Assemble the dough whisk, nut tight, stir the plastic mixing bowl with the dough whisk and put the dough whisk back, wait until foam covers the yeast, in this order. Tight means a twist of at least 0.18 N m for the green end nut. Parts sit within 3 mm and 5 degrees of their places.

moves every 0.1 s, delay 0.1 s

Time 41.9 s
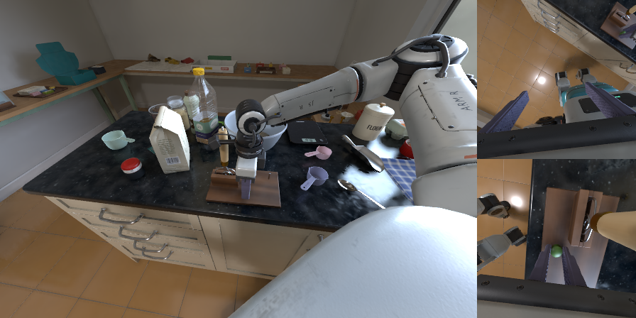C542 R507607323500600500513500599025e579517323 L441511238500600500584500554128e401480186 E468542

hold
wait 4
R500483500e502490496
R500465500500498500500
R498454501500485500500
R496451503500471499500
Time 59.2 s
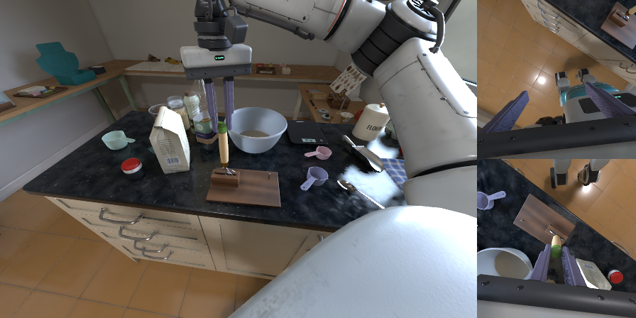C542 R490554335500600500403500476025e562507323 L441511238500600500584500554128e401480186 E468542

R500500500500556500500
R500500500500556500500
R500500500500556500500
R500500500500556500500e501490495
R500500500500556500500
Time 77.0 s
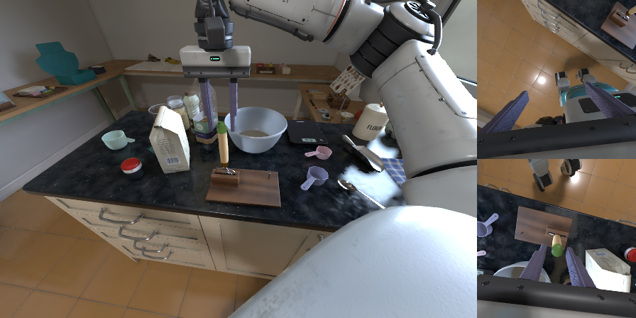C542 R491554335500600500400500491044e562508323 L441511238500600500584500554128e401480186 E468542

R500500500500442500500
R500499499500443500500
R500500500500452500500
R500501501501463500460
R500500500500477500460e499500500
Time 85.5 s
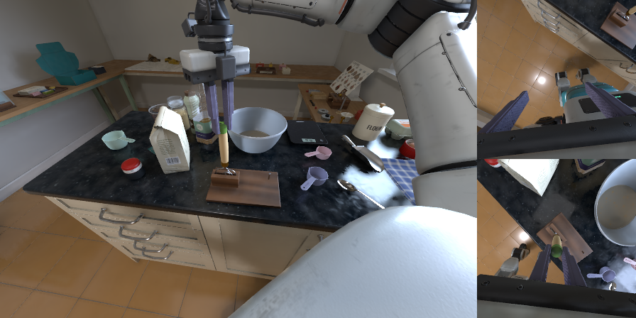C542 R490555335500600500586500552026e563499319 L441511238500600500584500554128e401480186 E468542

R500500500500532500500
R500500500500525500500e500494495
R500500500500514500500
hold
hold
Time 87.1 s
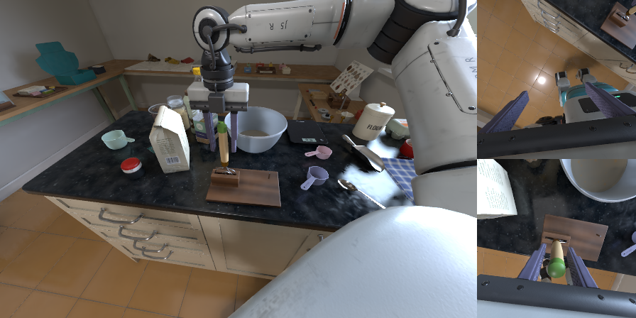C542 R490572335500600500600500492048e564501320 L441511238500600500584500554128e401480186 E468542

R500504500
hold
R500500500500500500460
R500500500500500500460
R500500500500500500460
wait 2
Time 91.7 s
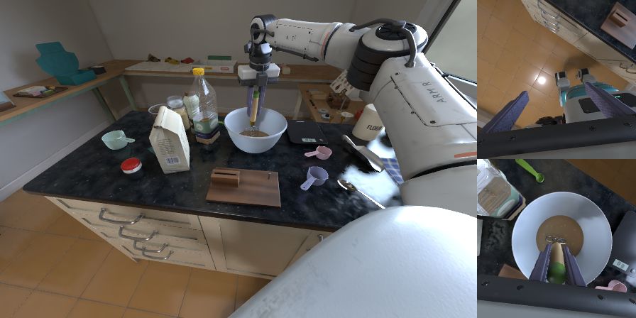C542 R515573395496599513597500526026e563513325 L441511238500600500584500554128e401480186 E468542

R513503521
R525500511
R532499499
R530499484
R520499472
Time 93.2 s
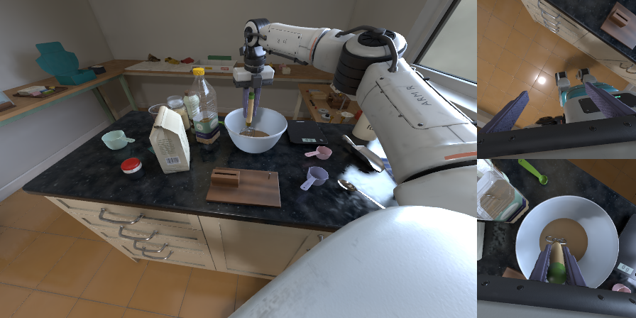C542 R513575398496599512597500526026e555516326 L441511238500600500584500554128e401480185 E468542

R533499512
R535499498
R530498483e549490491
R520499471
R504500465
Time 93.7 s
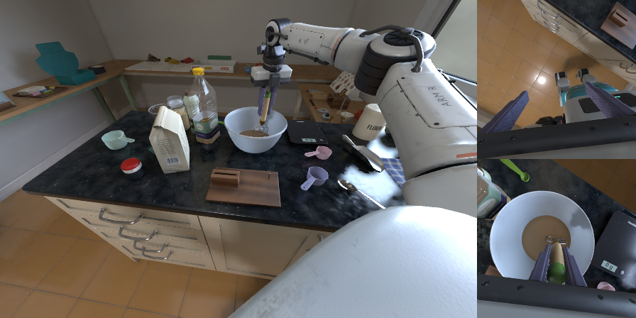C542 R528575397496599514597500526026e568515325 L441511238500600500584500554128e401480185 E468542

R489500466
R475500475
R467499487
R465500503
R470500517
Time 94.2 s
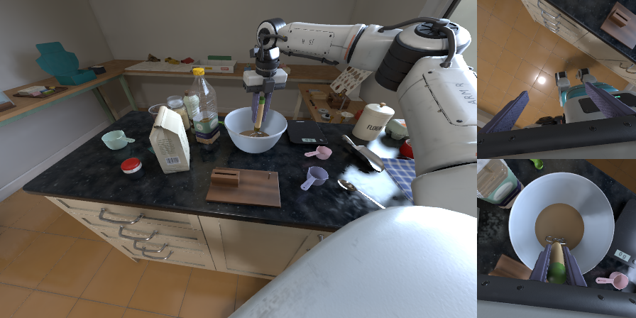C542 R518575385497599513597500526026e575513322 L441511238500600500584500554128e401480186 E468542

R481499529
R495499535
R511500532
R524499526
R533499512
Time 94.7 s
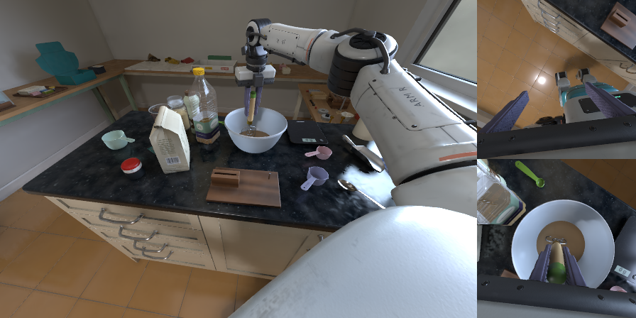C542 R515575400496599513597500526026e555516326 L441511238500600500584500554128e401480185 E468542

R536499498
R531498483
R520499471
R503500465e537492488
R489500466
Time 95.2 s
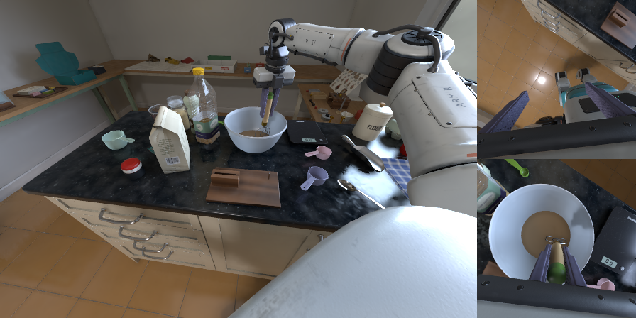C542 R529575393496599514597500526026e573515324 L441511238500600500584500554128e401480186 E468542

R475499475
R467499487
R465500503
R470500518
R482500529
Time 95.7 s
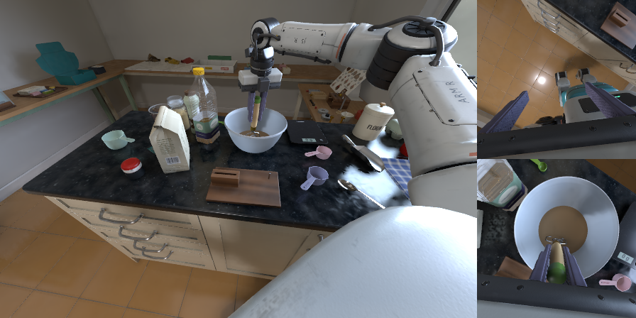C542 R515574387497599513597500526026e571512323 L441511238500600500584500554128e401480186 E468542

R495499534
R511499532
R524499526
R533499512
R535499498
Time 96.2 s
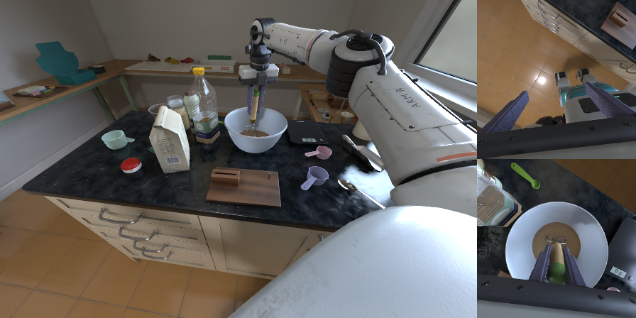C542 R518575401496599513597500526026e554516326 L441511238500600500584500554128e401480186 E468542

R530499483
R520499471
R504499465e538492488
R489499466
R475500475
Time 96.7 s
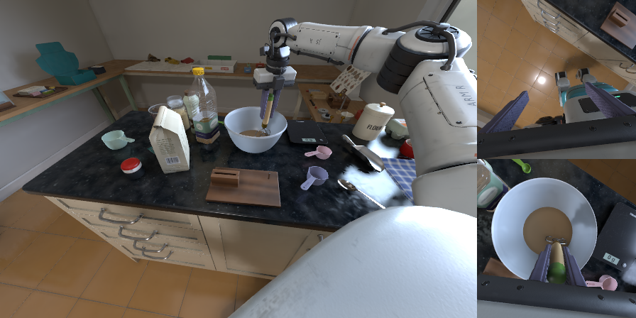C542 R528574389496599514597500526026e577514322 L441511238500600500584500554128e401480186 E468542

R467500487
R465500503
R470500518
R482500529
R495499534
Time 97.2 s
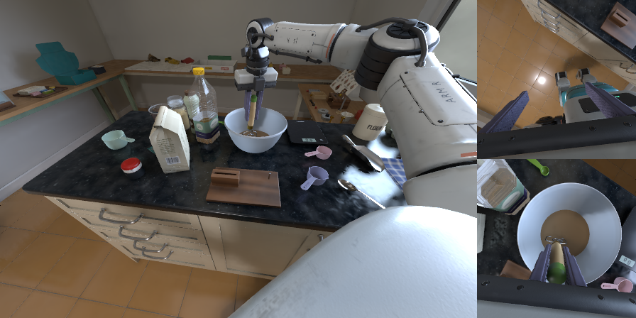C542 R512575391497599513597500526026e562513325 L441511238500600500584500554128e401480186 E468542

R512499532
R524499526
R533499513
R535499498
R530498483
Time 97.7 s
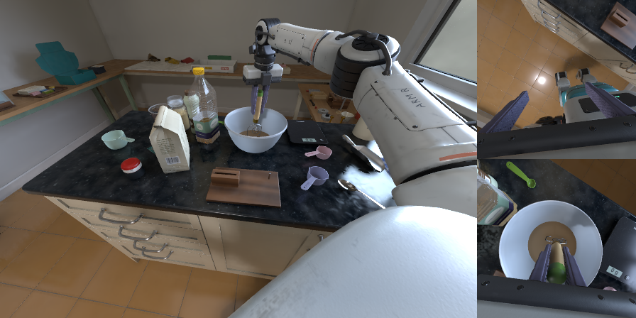C542 R522575401497599513597500526026e557517326 L441511238500600500584500554128e401480185 E468542

R520499471
R504500465e538492488
R489500466
R475499475
R467500487
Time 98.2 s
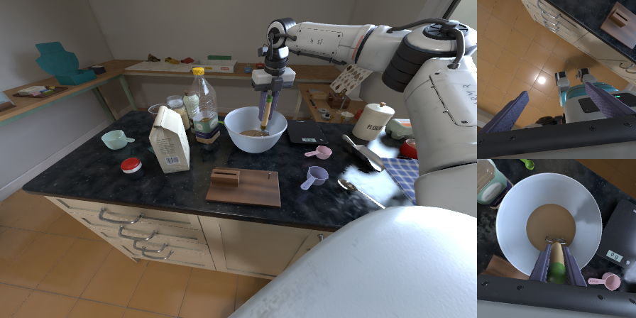C542 R526574386497599514597500526026e578513322 L441511238500600500584500554128e401480186 E468542

R465500503
R470500517
R482499529
R495499535
R511500532
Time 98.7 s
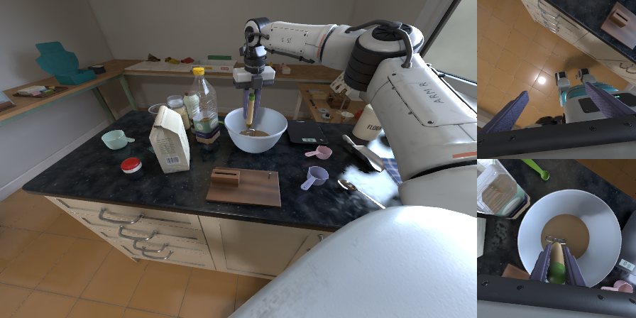C542 R512574393497599512597500526026e562513325 L441511238500600500584500554128e401479186 E468542

R521500526
R518499515
hold
hold
hold
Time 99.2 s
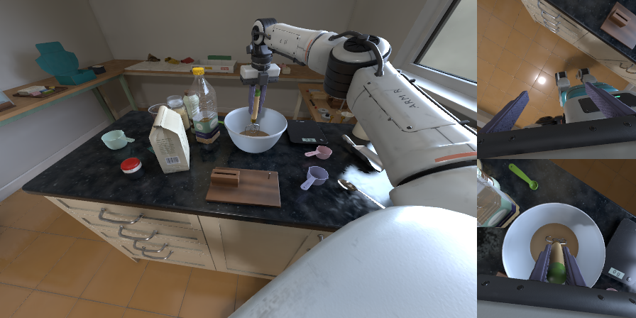C542 R517575402496599513597500526026e553517326 L441511238500600500584500554128e401480186 E468542

hold
R516499497
R530499493
R531499482
R520499471
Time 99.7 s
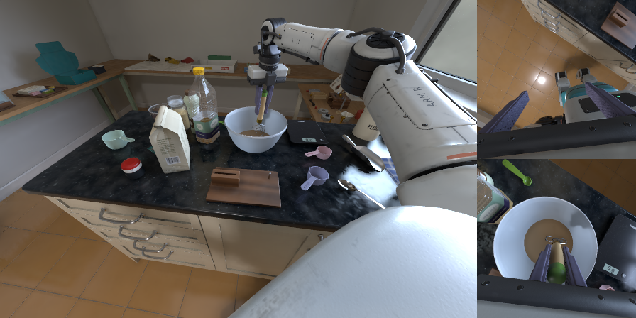C542 R526574400497599514597500526026e562516326 L441511238500600500584500554128e401480186 E468542

R503499465
R489500466e521493492
R476500475e501492497
R467499487
R465500504
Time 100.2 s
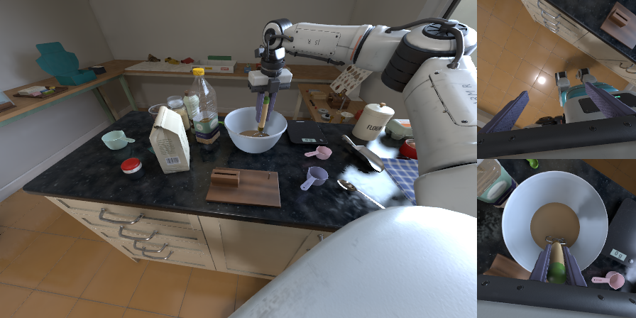C542 R522575385497599514597500526026e578513322 L441511238500600500584500554128e401480186 E468542

R469500518
R482500529
R495499534
R512499532
R524499525
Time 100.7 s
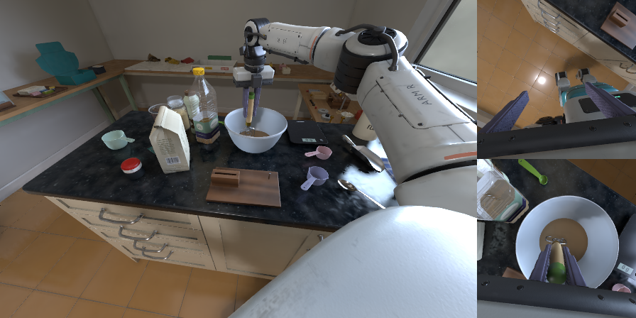C542 R512575397496599512597500526026e558515326 L441511238500600500584500554128e401480186 E468542

R533499512
R535499498
R530498483
R520499471
R504500465
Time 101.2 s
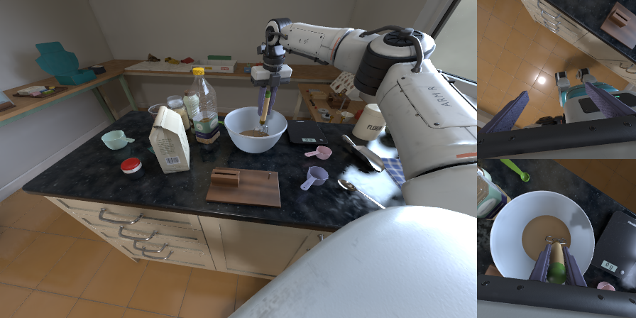C542 R529575395496599514597500526026e573515324 L441511238500600500584500554128e401480186 E468542

R489500466
R475499475e500492497
R467499487
R465500503
R469500518
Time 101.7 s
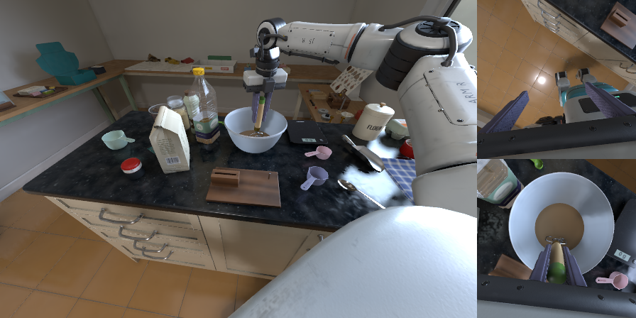C542 R518574385497599513597500526026e575512322 L441511238500600500584500554128e401480186 E468542

R482500529
R495499535
R512499532
R524499525
R529497510
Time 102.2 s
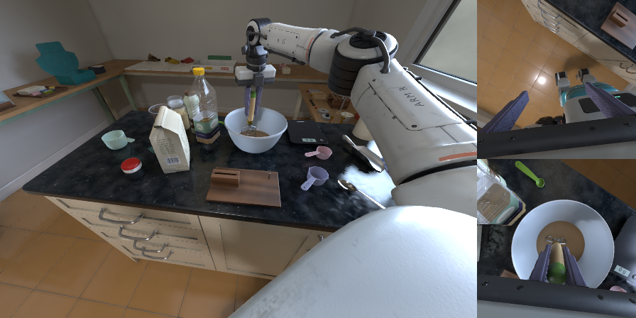C542 R515575400496599513597500526026e555516326 L441511238500600500584500554128e401480185 E468542

R527494495
R518486487
R508478485
R498469491
R492463498
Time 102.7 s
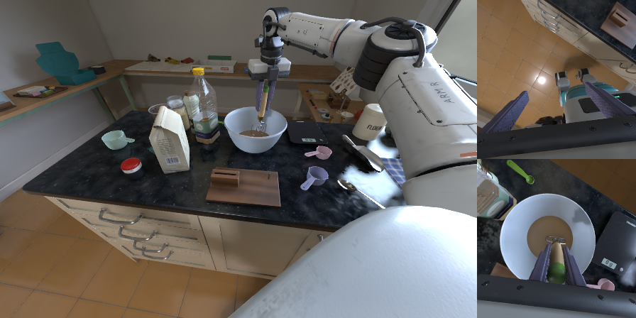C542 R524568397496599514597500526026e566513325 L441511238500600500584500554128e401480186 E468542

R487461503
R486463505
R490477503
R496492501
hold
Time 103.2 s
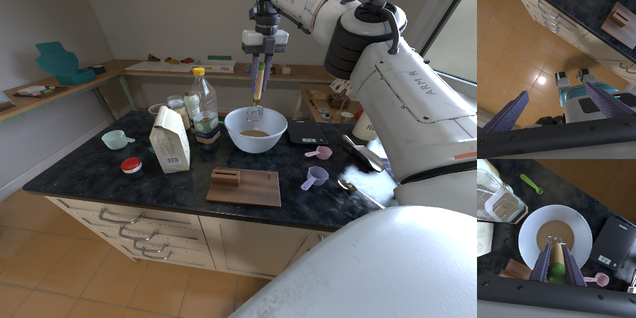C542 R519551398497599513597500526025e550507323 L441511238500600500584500554128e401480186 E468542

hold
hold
hold
R503488488
R506478475
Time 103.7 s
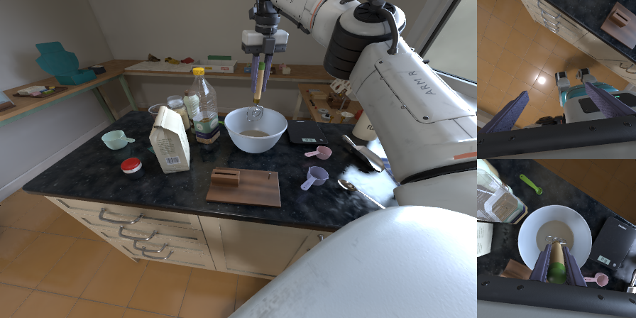C542 R519551397497599513597500526025e549507323 L441511238500600500584500554128e401480186 E468542

R508471464500501501500
R504472459499502501500e535481487
R492480456497506500500
R481490455495509499500
R473496455494511499500
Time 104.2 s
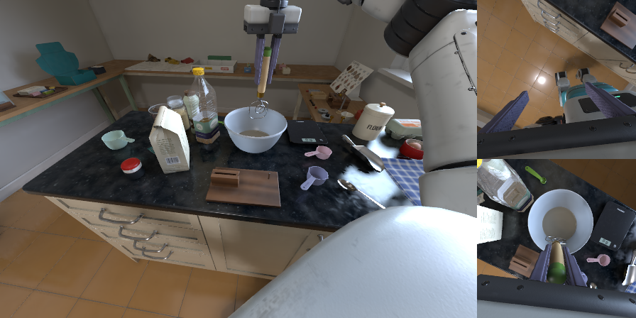C542 R519538377497599512598500520025e568498318 L441511238500600500584500554128e401480186 E468542

R470499455494512500500
R470503455494512500500
R470507456495511500500
R471514459495509500500e494495498
R472520461496507500500
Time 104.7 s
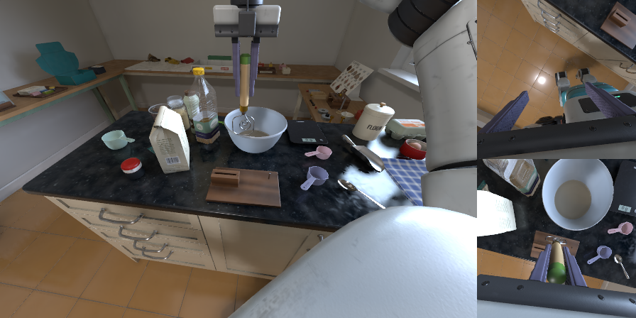C542 R503540353500600504600500499025e566495316 L441511238500600500584500554128e401480186 E468542

R474527465
R478532469499502501500
R483529476
R488522483
R493512491499500500500
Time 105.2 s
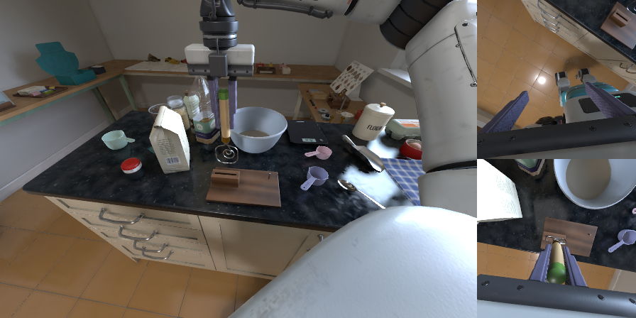C542 R492555336500600501600500493025e564496317 L441511238500600500584500554128e401480186 E468542

hold
hold
hold
R501507500
R500515500
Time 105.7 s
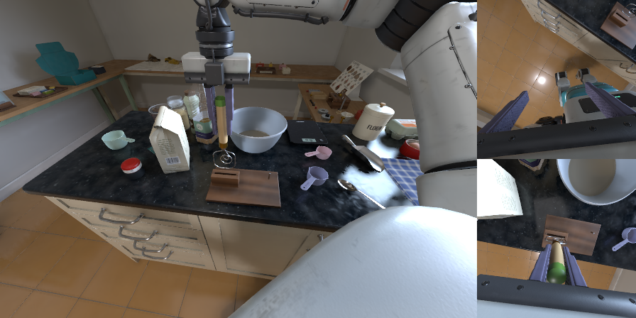C542 R491557335500600500600500493025e563496317 L441511238500600500584500554128e401480186 E468542

R500516501
R500514501
R500515500
R500518499
R501520500
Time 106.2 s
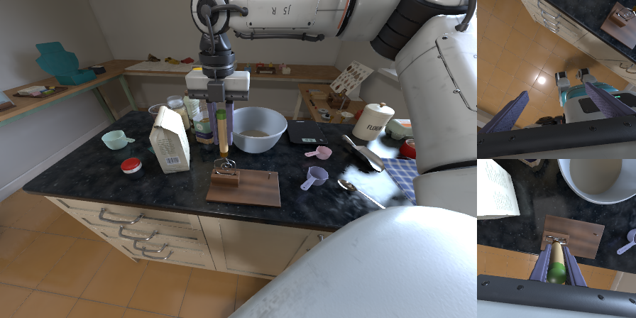C542 R491566335500600500600500493025e564499319 L441511238500600500584500554128e401480186 E468542

R500520500
R500516500e500503501
R500510500
R500504500
R500501500
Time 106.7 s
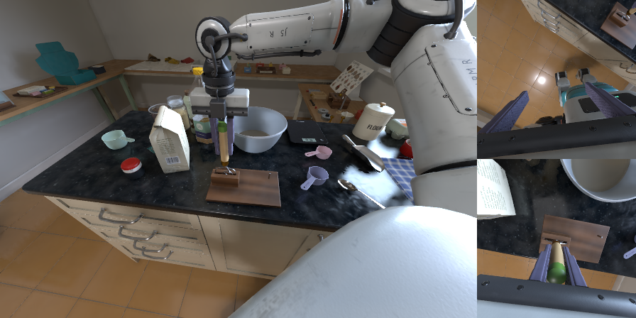C542 R491574335500600500600500493025e564502320 L441511238500600500584500554128e401480186 E468542

R500500500
hold
R500500500500500500531
hold
hold
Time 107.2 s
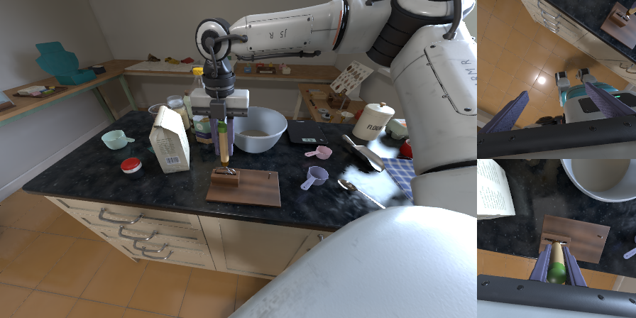C542 R491575335500600500600500493025e564502320 L441511238500600500584500554128e401480186 E468542

hold
hold
hold
R500498501500500500514
R501486509
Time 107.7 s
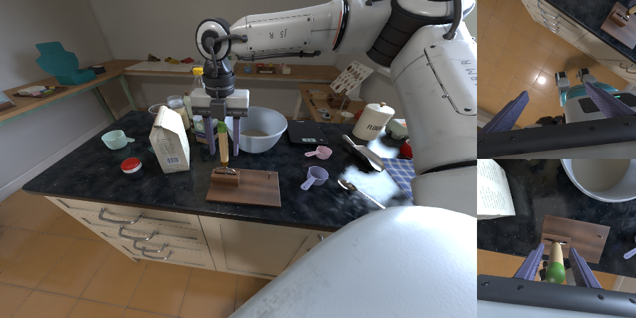C542 R491575335500600500600500493067e564502320 L441511238500600500584500554128e401480186 E468542

R501472519
R501463526
R502460529
R502455523
R500452516500500500540
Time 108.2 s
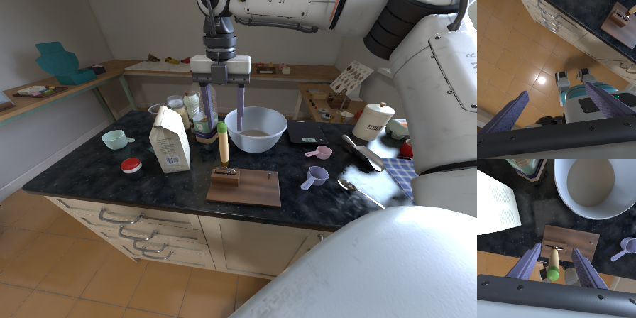C542 R492557347500600500600500493070e561499319 L441511238500600500584500554128e401480186 E468542

R494452515
R488457517
R483470518
R483483518
R490493512
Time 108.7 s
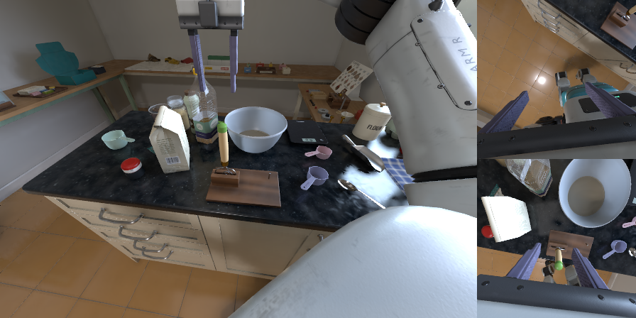C542 R486536356500600499600500493071e546494315 L441511238500600500584500554128e401480186 E468542

hold
hold
R500500500
hold
hold
